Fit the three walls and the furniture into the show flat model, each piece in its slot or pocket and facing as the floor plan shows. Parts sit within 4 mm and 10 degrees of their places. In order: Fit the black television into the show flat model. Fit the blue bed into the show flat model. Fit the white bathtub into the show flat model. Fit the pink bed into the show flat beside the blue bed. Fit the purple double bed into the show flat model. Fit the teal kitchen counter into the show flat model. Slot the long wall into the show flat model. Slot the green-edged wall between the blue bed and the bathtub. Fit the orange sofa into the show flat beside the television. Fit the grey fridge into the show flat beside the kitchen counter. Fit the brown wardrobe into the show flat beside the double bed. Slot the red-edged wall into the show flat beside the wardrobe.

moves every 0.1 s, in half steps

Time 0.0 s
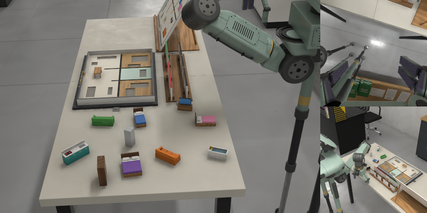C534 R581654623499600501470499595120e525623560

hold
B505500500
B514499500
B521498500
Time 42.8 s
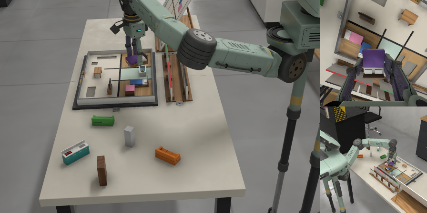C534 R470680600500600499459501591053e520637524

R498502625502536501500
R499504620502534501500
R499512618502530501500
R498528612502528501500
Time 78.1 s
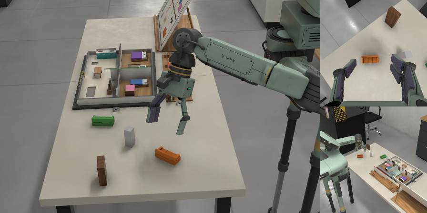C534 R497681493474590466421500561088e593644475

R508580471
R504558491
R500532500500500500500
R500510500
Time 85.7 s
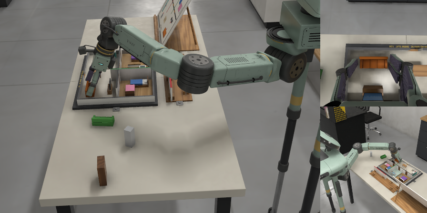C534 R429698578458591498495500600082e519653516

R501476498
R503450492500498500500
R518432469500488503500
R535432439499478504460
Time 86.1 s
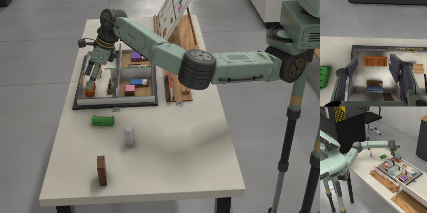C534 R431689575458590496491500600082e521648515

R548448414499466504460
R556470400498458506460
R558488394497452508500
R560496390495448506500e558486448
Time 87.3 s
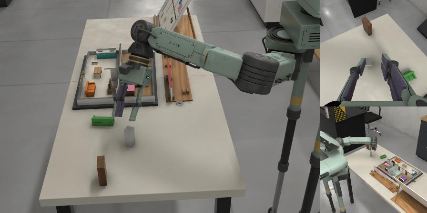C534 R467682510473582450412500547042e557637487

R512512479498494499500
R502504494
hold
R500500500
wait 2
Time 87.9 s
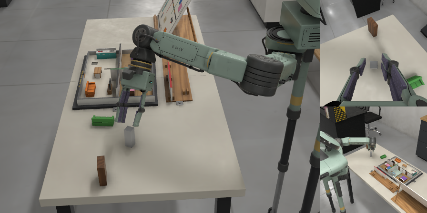C534 R469684506475582448410500544042e559637486

R500514500
R498530499
R498546499
R499552502
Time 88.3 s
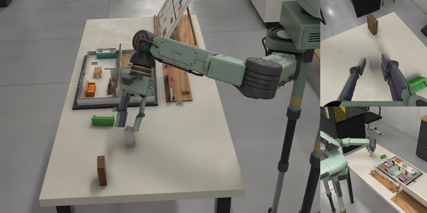C534 R469688506475582448410500544042e558640485

R499544502
R500530500
hold
R500504500
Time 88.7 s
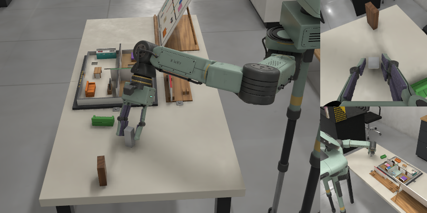C534 R469696506475582448410500544042e557643484

hold
R500500500500500500477
hold
hold
hold
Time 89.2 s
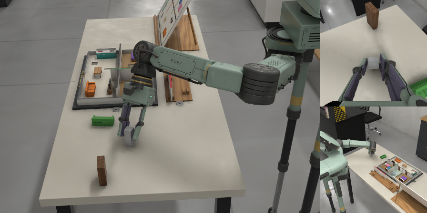C534 R469697506475582448410500544032e557643484

hold
hold
hold
R500500500500500500495
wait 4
R500478503
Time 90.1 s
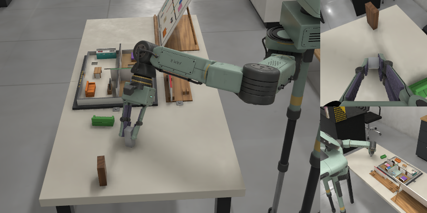C534 R469697506475582448410500544022e557643484

R497454508500502500500
R488432531500514500500
R479424556498530499500
R468440581498544499500
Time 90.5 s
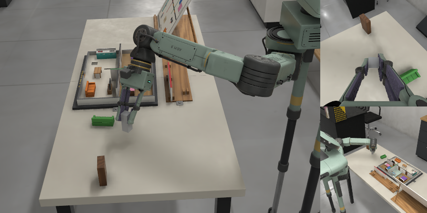C534 R467685511471582450414500550022e557637487

R460460599500554500500
R457482610502560501500
R458492613502566501500
R456498614502570501500
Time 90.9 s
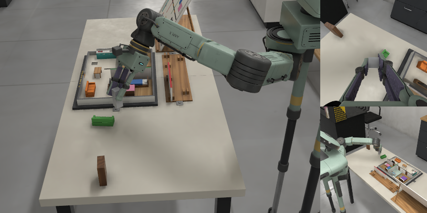C534 R458678536452582469447501585022e550637491

R458500613502574501500
R456502614502576501500
R456502614500578500500e455546514
R456502614500580500500
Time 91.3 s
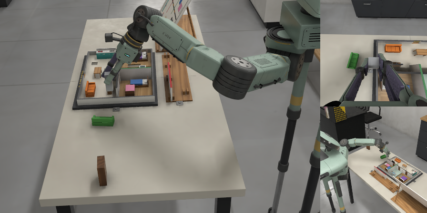C534 R448678561443582500501501600022e541644494

R459502611503578500500
R460502612503578500500
R459502614502578501500
R459500614502576501500
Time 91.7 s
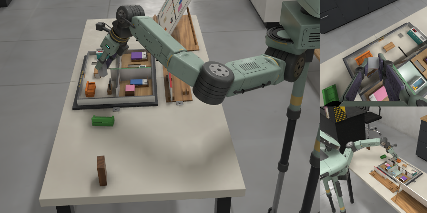C534 R440678585453583532556500583022e528653503

R459500614502574501500
R463504609502568501500
R462506611500566500500
R461512608499560502500
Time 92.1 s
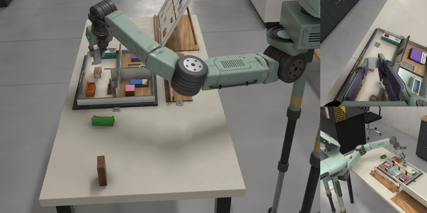C534 R431678610477582552591499542022e513658526

R464520605500554503500
R469538586500544503500
R477552565500536503500
R486550537499520502500
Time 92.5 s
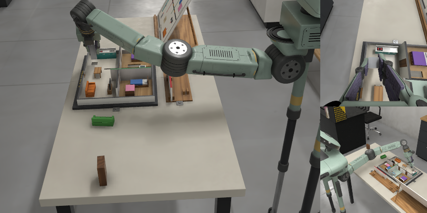C534 R425686629496582557600499507022e505659556

R492538514499506502500
R497518500
hold
hold
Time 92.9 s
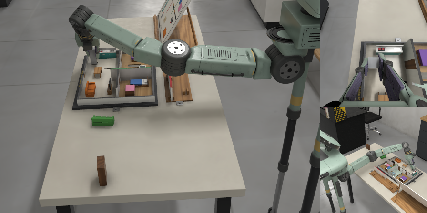C534 R424691631497582557600500505022e505661559

hold
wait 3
R500502500
R500504500
R501508498
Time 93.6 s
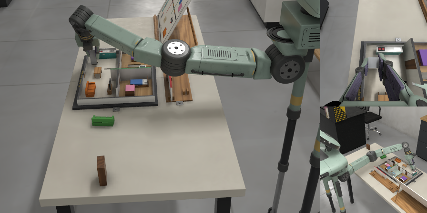C534 R424691631497582557600500505022e505662559

R501508498
R500508500
R500506500
R500504500
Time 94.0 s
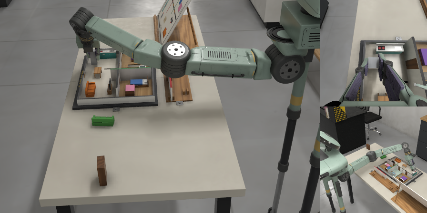C534 R424693631497582557600500505022e505663558

hold
R500502500498500499500
hold
hold
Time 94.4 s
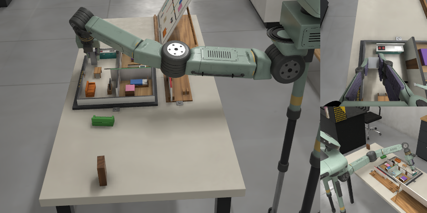C534 R424693631498582557600500505022e505663558

R500502500500500500513
hold
hold
hold
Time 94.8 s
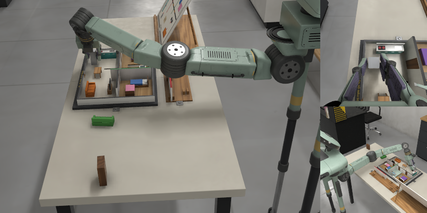C534 R424693631497582557600500505036e505663558

hold
hold
R500476500
R500448497
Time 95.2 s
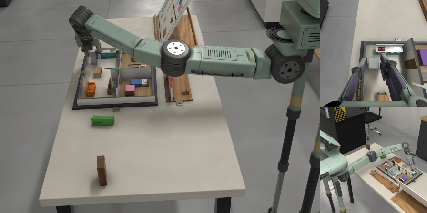C534 R424690631497582557600500505036e505662558

R504422481500496500500
R507410460500490500533
R513422428500484500500
R517450401500476500500
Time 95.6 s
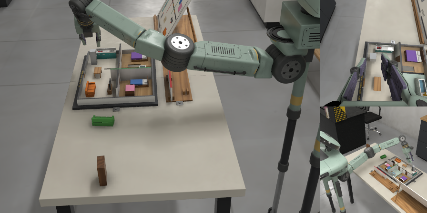C534 R426673620492582556599500515044e507653551

R520474381500472500500
R521488379501470498500
R521498376501468498500
R522500378501466498500e548516394
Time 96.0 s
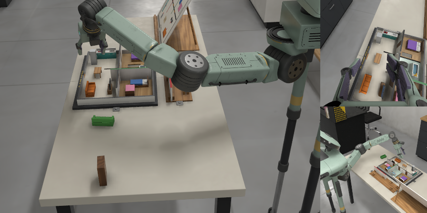C534 R430670593478582553593500538069e515654523

R522500378500464500500
R521500379500462500500
R521502376500462497500
R519500378500462497500
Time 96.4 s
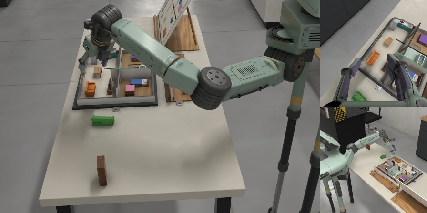C534 R435670569466582546580500560069e528657502

R521500379500460500500
R521500382500460500500
R521500379500460500500
R519500378498460499500
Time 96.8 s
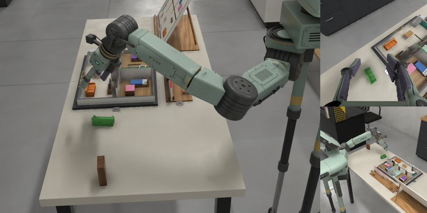C534 R440670539452582531555500584069e544656489

R521500379498460499500
R521500379500462500500
R521500379500462500500
R522502378500462500500
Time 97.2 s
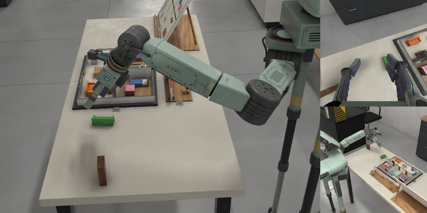C534 R444670513445582516528500596069e557655481

R521500379500464500500
R521502376498466499500e538500485
R522504378498468499500
R523512380500470500500
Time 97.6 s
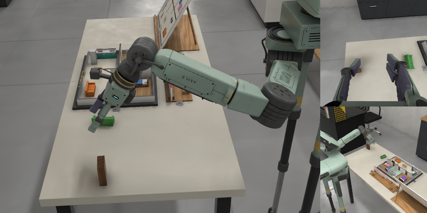C534 R449671486443582502503500600069e567655478

R521528389500472500500
R519546400500476500500
R510554438498486499500
R506550472
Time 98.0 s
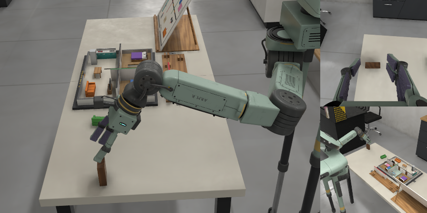C534 R453681468444582494488500599069e572659475

R501530496499498502500
hold
hold
hold
hold
